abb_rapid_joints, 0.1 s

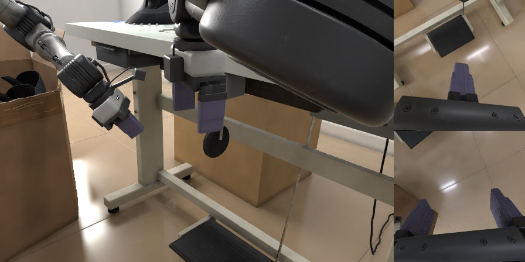R joints 42 62 -62 132 64 -91 -98, 355 -273 682, 1 1 -100, -32 -95 -1, 94. L joints 50 25 -101 112 7 -65 -114, 396 -12 556, 54 -34 -77, -62 -78 -9, 0. Torso joints 138. Camera 28 -628 854, 63 68 -39, 74 -67 2
T_ROB_R: MoveAbsJ [41.6,62.3,-61.5,131.9,63.5,-91.2,-97.7], vmax, fine, tool0;
T_ROB_R: g_MoveTo 94.0;
T_ROB_L: MoveAbsJ [50.0,25.0,-101.0,111.9,7.1,-65.4,-114.2], vmax, fine, tool0;
T_ROB_L: g_MoveTo 0.0;
Set_torso [138.0];

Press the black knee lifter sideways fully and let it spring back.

T_ROB_R: MoveAbsJ [41.6,62.4,-61.5,131.9,63.5,-91.2,-97.8], vmax, fine, tool0;
T_ROB_L: MoveAbsJ [48.7,22.7,-101.3,100.6,-2.2,-53.2,-114.0], vmax, fine, tool0;
T_ROB_L: g_MoveTo 0.3;
